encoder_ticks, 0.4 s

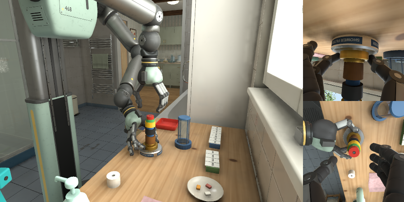R joints 80 21 -101 88 -75 -9 158, 517 -86 192, 0 0 -100, 100 -1 0, 67, tips 0 -43 145, 23 41 146, 0 41 146, -23 41 146. L joints 43 12 -113 76 25 -46 -17, 511 -87 35, 70 -34 -62, 43 90 0, 52, tips 0 37 144, 23 -78 144, 0 -33 146, -23 -78 145. Torso joints 902. Base. Camera 773 -702 385, -36 90 -25, 93 38 0
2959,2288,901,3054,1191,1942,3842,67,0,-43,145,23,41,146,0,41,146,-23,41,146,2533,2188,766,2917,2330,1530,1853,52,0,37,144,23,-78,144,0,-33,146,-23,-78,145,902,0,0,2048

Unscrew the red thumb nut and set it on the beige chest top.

2927,2283,888,3019,1224,1925,3810,46,0,-31,145,23,28,146,0,29,146,-23,29,146,2531,2186,767,2912,2326,1533,1855,37,0,5,134,23,-78,144,0,13,125,-23,-78,145,902,0,0,2048
